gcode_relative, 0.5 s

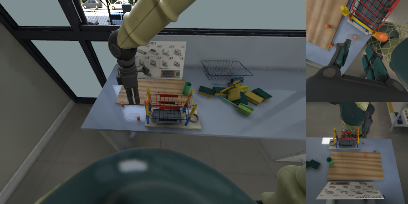R 445 160 216, -1 0 -100, -93 -37 1, 44. Camera 127 12 576, 64 11 -76, 16 -99 0

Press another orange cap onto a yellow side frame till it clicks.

G91 G1 X2.5 Y10.6 Z-80.5 A0.0 B0.0 C-11.3 S43.6
